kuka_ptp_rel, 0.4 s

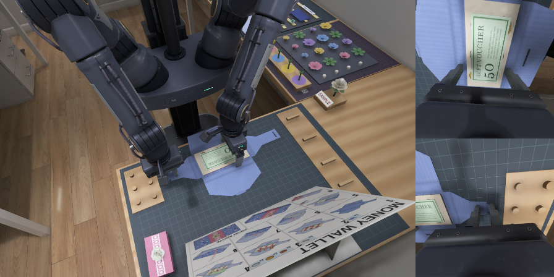R joints -9 45 -12 110 -19 27 16, 432 -179 14, 0 6 -100, 1 -100 -6, 21. L joints -14 55 10 103 -45 39 -30, 430 35 13, 0 0 -100, -100 -1 0, 99. Torso joints 523. Base. Camera 799 -152 694, -54 16 -82, 38 92 -7

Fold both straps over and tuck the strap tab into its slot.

R: PTP_REL {A1 5.22, A2 -1.72, A3 3.52, A4 -0.24, A5 1.62, A6 1.18, A7 -4.26}
R: GRIP(20.0)
L: GRIP(99.6)
